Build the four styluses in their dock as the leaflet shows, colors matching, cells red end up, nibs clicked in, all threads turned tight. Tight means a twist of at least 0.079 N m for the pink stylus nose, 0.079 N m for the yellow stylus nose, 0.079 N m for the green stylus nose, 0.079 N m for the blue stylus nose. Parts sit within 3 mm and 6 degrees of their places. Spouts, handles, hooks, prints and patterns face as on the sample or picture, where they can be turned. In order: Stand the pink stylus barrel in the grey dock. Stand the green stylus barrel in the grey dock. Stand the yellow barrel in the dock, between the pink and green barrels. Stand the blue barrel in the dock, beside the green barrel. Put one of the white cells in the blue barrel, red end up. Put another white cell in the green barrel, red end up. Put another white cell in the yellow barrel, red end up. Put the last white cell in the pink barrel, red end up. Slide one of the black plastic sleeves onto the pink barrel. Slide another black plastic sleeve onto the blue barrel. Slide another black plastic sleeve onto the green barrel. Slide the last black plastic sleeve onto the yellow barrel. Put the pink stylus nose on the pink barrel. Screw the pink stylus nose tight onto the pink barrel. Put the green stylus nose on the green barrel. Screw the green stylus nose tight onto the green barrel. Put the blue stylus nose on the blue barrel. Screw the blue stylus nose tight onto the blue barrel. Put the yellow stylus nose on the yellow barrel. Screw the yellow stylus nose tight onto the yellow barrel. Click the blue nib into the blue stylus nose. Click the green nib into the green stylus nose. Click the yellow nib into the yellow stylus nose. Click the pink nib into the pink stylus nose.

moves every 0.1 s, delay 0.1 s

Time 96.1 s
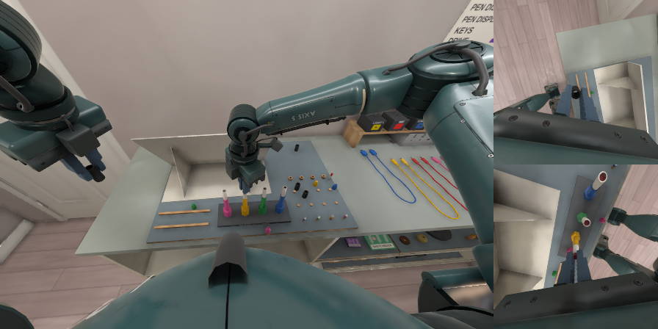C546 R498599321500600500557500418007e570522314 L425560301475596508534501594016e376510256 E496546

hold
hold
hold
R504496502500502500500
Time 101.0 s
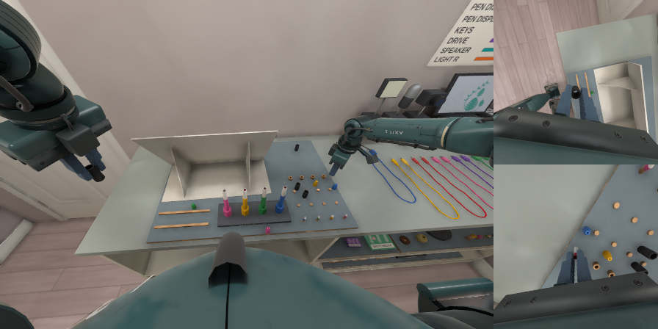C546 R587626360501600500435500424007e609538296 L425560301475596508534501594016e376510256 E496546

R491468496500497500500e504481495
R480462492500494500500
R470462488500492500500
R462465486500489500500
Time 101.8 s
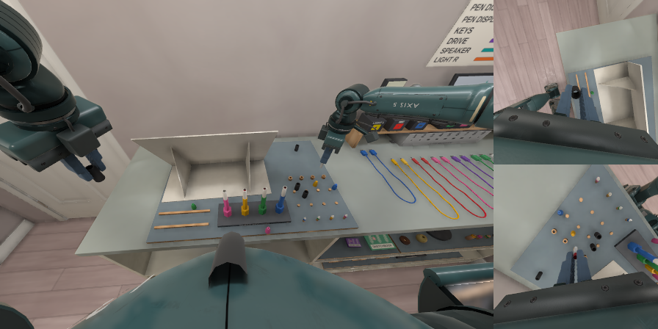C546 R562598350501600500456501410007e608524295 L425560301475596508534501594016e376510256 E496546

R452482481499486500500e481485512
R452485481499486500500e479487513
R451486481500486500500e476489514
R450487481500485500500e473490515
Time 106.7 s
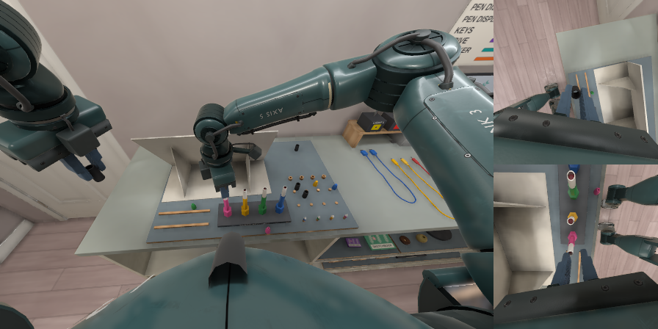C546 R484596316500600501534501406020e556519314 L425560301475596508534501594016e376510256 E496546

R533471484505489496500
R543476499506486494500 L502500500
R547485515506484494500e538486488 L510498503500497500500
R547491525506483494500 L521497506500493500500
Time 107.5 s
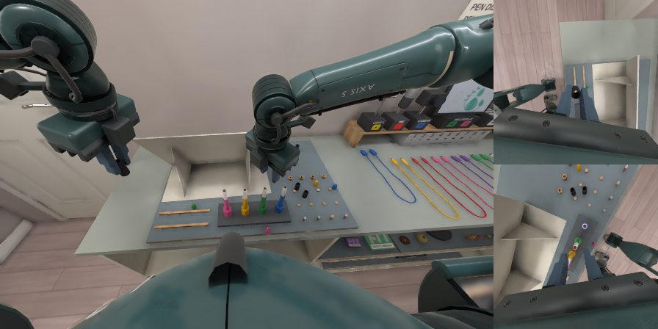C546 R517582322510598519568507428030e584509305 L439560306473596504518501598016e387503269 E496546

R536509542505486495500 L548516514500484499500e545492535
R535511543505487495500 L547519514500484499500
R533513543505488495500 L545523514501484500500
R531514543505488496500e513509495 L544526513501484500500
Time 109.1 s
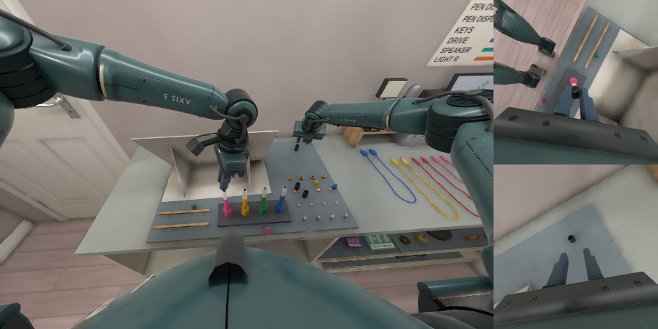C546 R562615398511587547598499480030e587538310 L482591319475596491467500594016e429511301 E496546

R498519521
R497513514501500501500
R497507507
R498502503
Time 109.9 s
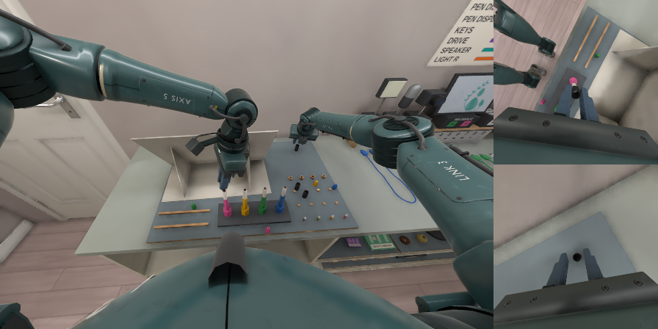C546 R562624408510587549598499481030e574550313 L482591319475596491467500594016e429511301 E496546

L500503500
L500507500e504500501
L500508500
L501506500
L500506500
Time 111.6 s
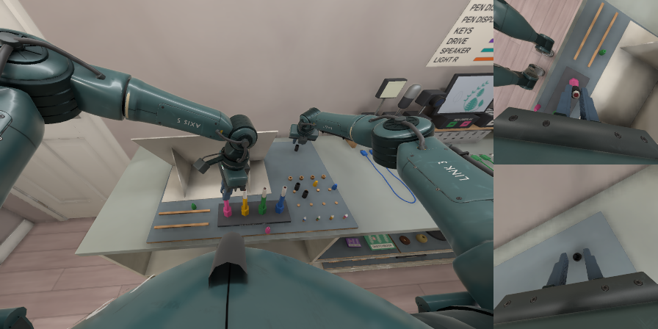C546 R562624408510587549598499481030e574550314 L483605319475596491467500594016e432518304 E496546

hold
R500511500
R500520500
R500519500 L499503500
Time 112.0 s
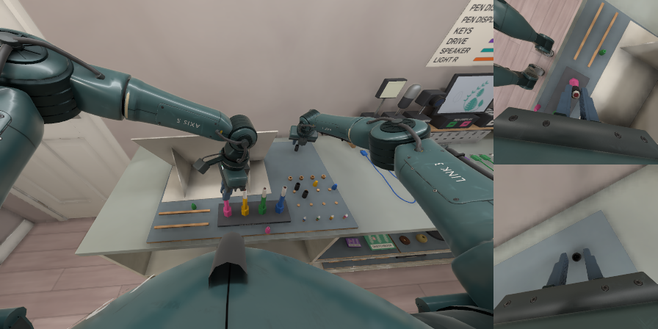C546 R562627408510587549598499481030e574551314 L483605319475596492467500594016e432518304 E496546

R500512501 L499501500
L499500499
R500501500
hold
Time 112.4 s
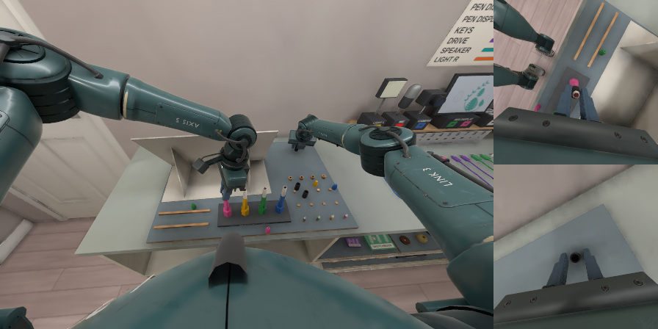C546 R562632408510587549598499481030e571555313 L482604319475596491467500594016e432518303 E496546

R500500500500500500470 L500500500500500500513
hold
hold
hold
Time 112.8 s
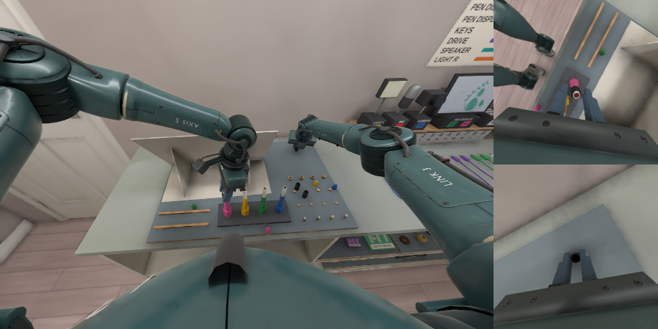C546 R562631408510587549598499481016e571555313 L482604319475596491467500594029e432518303 E496546

R500499500 L500499500
R500493500 L497493500499503500500
R500484498 L493486500499507499500
R500477491 L487483500499513498500
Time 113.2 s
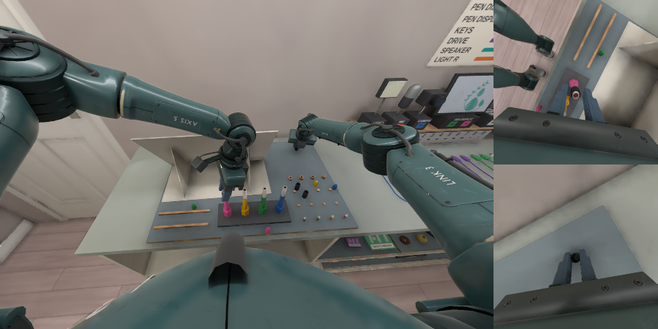C546 R562628408510587549598499481016e573552313 L481601318475596492471501596029e430516302 E496546

R499474481500501500500 L482485499499517498500
R497471471500502500500e534460493 L478488498498519498500
R493469465499503500500 L477491498498519497500
R490469462499505500500 L477492498498519497500
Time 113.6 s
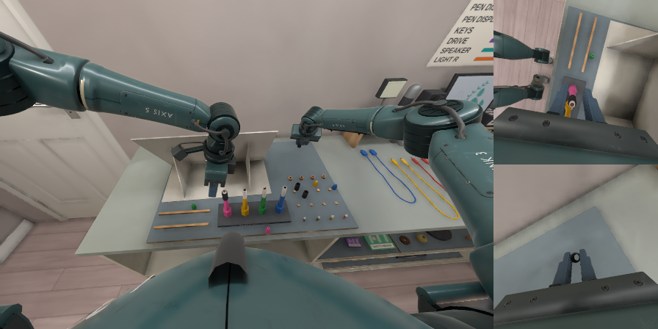C546 R561618399511586549598499479016e584541311 L473597318477597495495504600029e422514300 E496546

R488471461499506500500 L477493498498519498500
R487473460499506500500 L477494498498519498500
R485475459499507500500 L477495497498518498500
R484478458500507500500 L477495497498518497500
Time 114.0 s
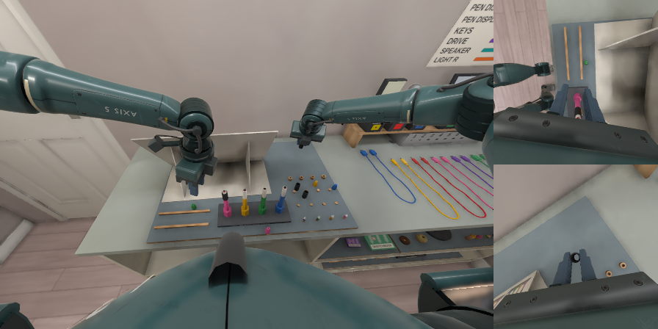C546 R556605382515587548596500471016e594528306 L463594317480598498523506597029e410513295 E496546

R483479458500508500500 L477496498498519497500e476499484
R482480458499508500500 L476497498499519498500
R481482457499508500500e496483497 L476497498499519498500
R479484457499509500500 L476497498498519497500
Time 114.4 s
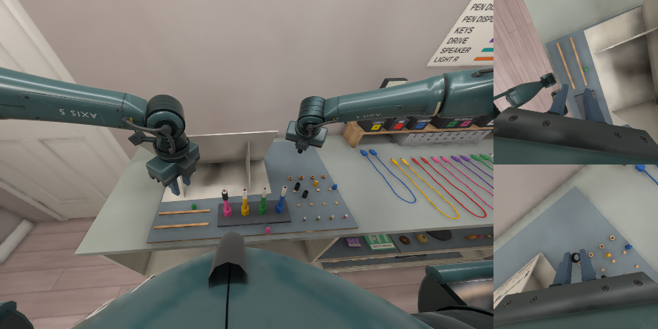C546 R549596364520586546592500460016e597520303 L453592316484599501550507586029e399512288 E496546

R479485457500509500500 L476498498498519498500
R478487456500509500500 L476499498498519498500
R478489456499510500500 L477499497498519498500
R477491456499510500500 L476500497498519497500
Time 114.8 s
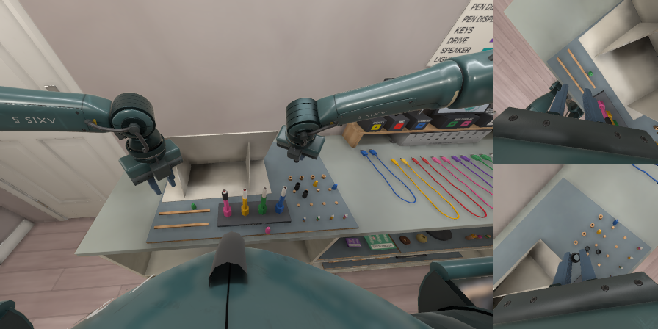C546 R540589345525586544586501449016e594514303 L443591315489599502572507569029e388515279 E496546

R478494457499510499500 L477501498498518498500
R481500462499508499500 L480503498498516498500
R484505471500507500500e477496508 L484504498499513498500
R489509481 L488505499499509499500
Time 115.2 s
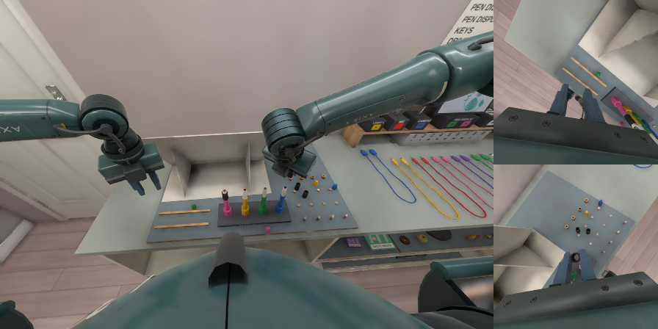C546 R531588328531586540578500438016e584511306 L434592314493600502588505548029e380519270 E496546

R494510489500502500500 L492506499499506500500e496501495
R498507496 L496504500500503500500
hold
hold
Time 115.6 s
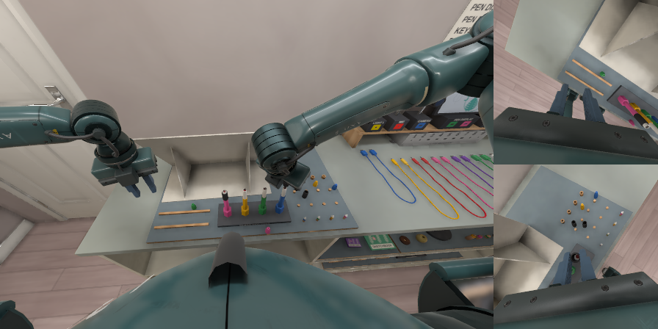C546 R529591324532586539576501435016e578511308 L431594313494600502591505541029e377521267 E496546

R500500500
R500501500
R500504500
R500507501
R501508501
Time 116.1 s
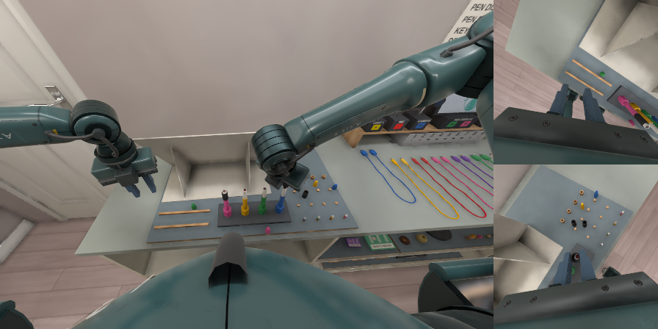C546 R529592324532586539576501435016e578512308 L431594313494600502591505541029e377521267 E496546

R500507501
R500505500
R500506500
R500509499
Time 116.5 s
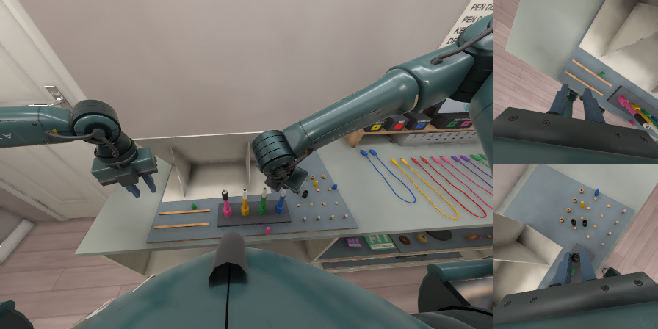C546 R529595324532586539576501435016e578513309 L431594313494600502591505541029e377521267 E496546

R499512499
R499514499
R500515500
R501515500
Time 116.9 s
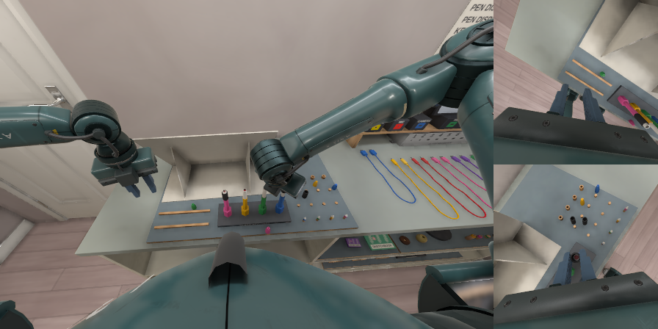C546 R528599324533586539576501435016e576516311 L431594313494600502591505541029e377521267 E496546

R501515500
R500514499
R500512500
R500508500
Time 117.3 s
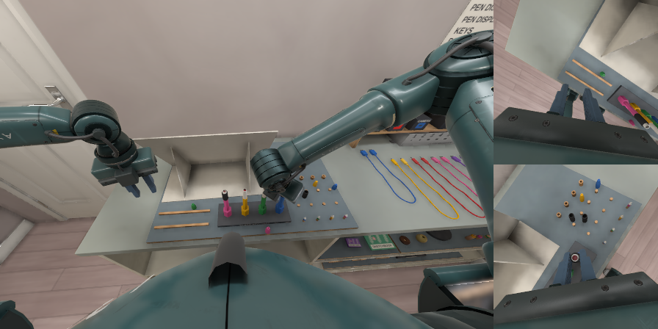C546 R528605324533586539576501435016e575519312 L431594313494600502591505541029e377521267 E496546

hold
R501507500
hold
hold
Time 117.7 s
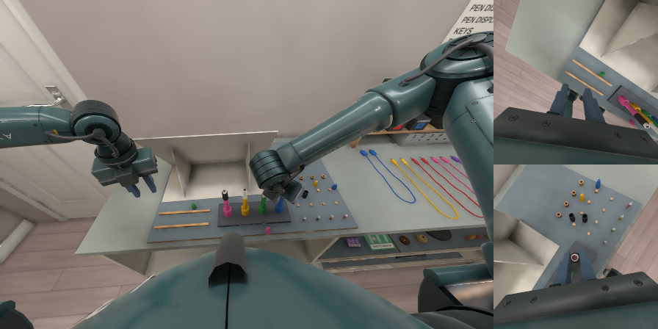C546 R528605324533586540576501435016e575520312 L431594314494600502591505541029e377521267 E496546

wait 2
R501504500
R501501500499501501513
hold
L500500500
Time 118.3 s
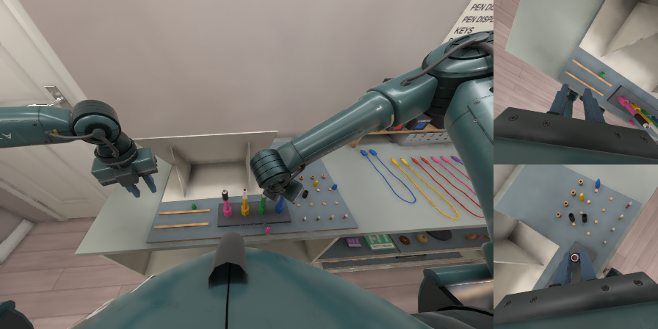C546 R529604323533586539576501435021e575520312 L431594313494600502591505541029e377521267 E496546

hold
R500498500
R499489498499500501500
R499480497497500502500
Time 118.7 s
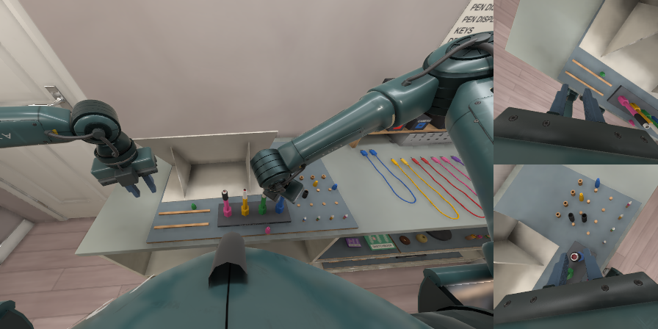C546 R529604323532586538576501435029e575520312 L431593313494600502591505541029e377521267 E496546

R509479502493499506500
R520485508489500509500
R529498515487500511500
R532511520487500512500
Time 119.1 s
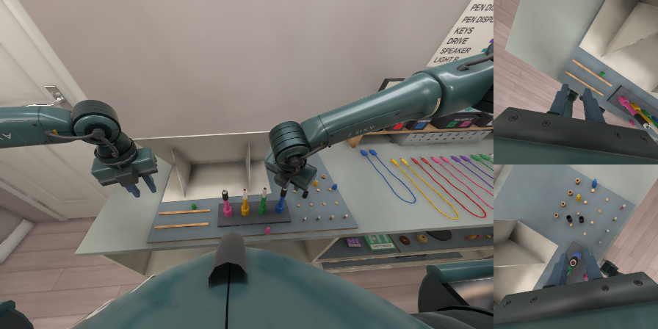C546 R536597326521594525576500435029e593517304 L431594313494600502591505541029e377521267 E496546

R533522521487500511500
R532528520488500510500e530521483
R530534519490500509500e519520489
R525537517492500508500
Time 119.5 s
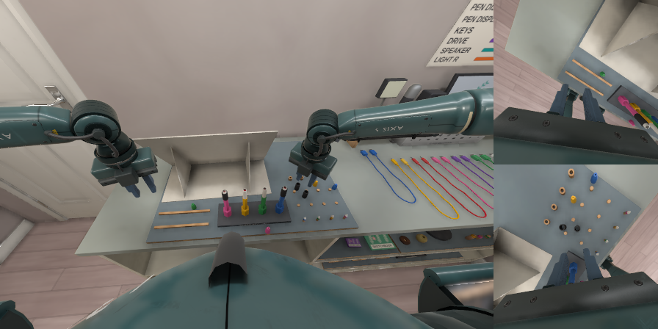C546 R548607334508599509576500435029e605524298 L431594313494600502591505541029e377521267 E496546

R518536512494500505500
R512532508496500503500
R506524504
R502516501499500501500
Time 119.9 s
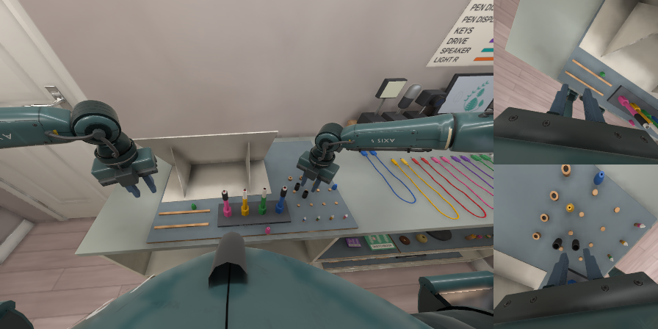C546 R556622339501600500576500434029e608533297 L431594313494600502591505541029e377521267 E496546

R500509500
hold
hold
R500499500
hold
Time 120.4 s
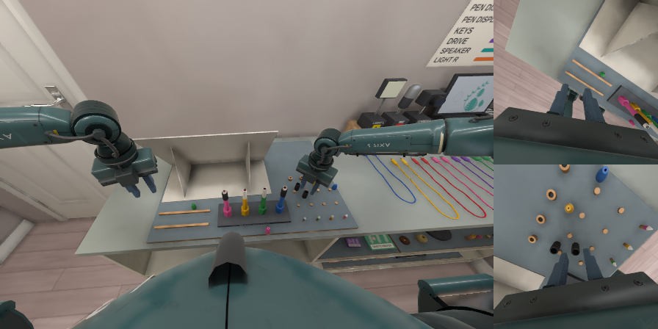C546 R556625339500600500576500435029e608535297 L431594313494600502591505541029e377521267 E496546

hold
R500510500
R500520501
R500519500
R500511500
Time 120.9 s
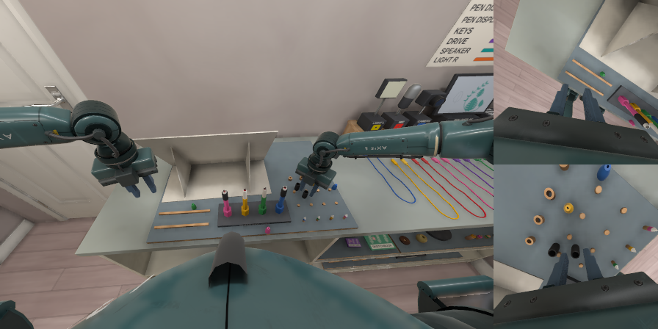C546 R556630339500600500576499435029e606538299 L431594313494600502591505541029e377521267 E496546

R500505500
hold
hold
R500500500501500500471
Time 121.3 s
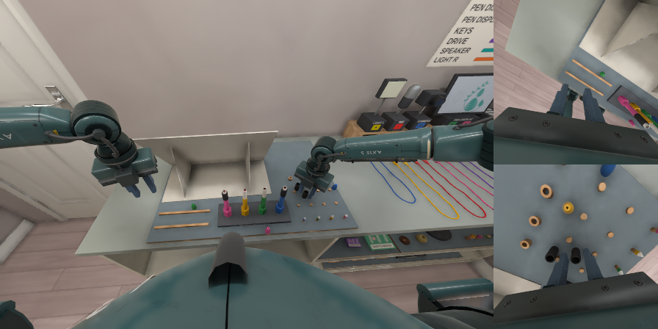C546 R556632339500600500576500435029e606539299 L431594313494600502591505541029e377521267 E496546

hold
hold
hold
R500499500
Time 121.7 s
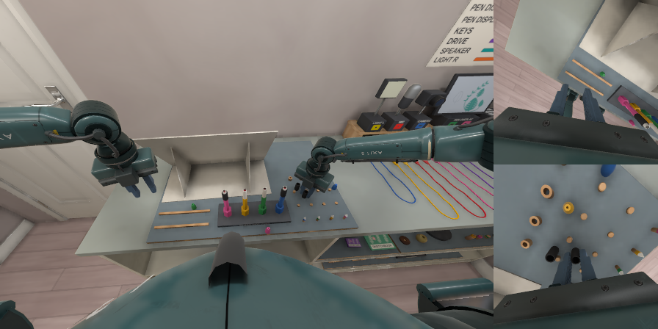C546 R556632339500600501576500435016e606539299 L431594313494600502591505541029e377521267 E496546

R500492500
R500484500
R499475500e504486496
R497468498499501500500e503482496
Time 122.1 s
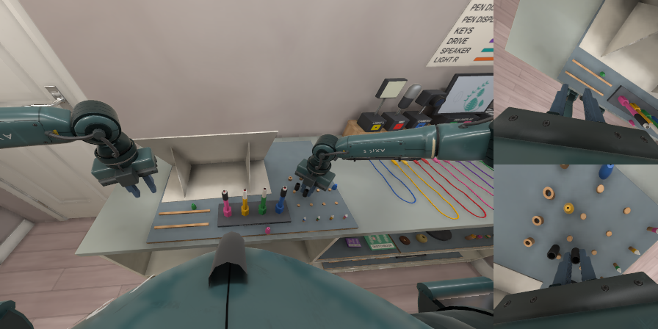C546 R556629339500600501576500435016e607537298 L431594313494600502591505541029e377521267 E496546

R491461496499503500500
R486458494500505500500
R481458492500507500500
R476460490499508500500
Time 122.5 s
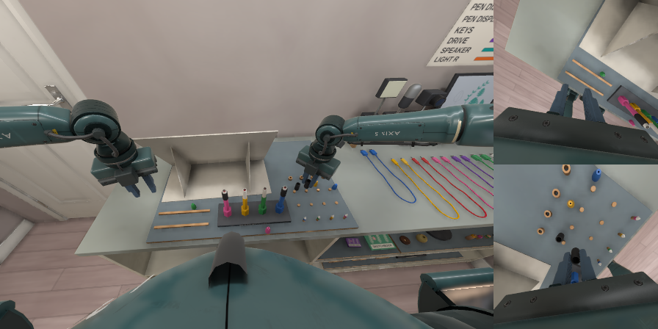C546 R552612338500600501573500431016e608529296 L431593313494600502591505541029e377521267 E496546

R470464488499510500500
R467468487500512500500
R464472486500513500500e478480511
R461476484500513500500
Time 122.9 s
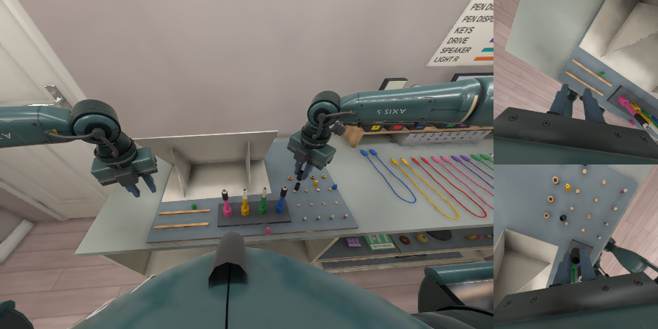C546 R540596333500600501562500421016e604522298 L431593313494600502591505541029e377521267 E496546

R458481483500515500500
R458487483500515500500
R463496485500513500500
R471504489500511501500
